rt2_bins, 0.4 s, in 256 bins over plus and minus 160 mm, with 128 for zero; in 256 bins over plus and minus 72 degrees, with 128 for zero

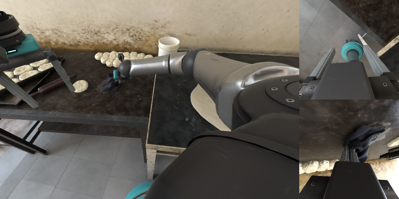R 610 -240 803, 69 -1 -73, 32 91 28, 4. L 401 18 1026, 0 0 -100, 0 -100 0, 80. Camera 71 -48 1258, 51 -41 -76, -62 -78 0

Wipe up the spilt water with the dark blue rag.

0 137 128 165 162 131 92 255 128 128 128 128 128 128 0
